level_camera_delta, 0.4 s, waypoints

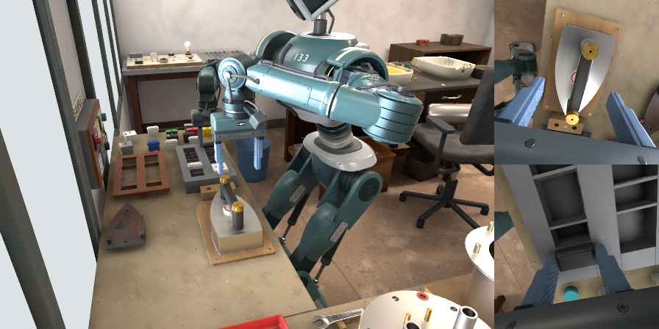R -139 511 1198, -2 100 0, -96 -2 -27, 44. L -20 365 726, 0 100 0, -96 0 -26, 75. Base. Camera 560, 0 45 89, 100 0 0

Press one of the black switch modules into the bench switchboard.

R501500501500500499513 L498500500500499499500 B499500500
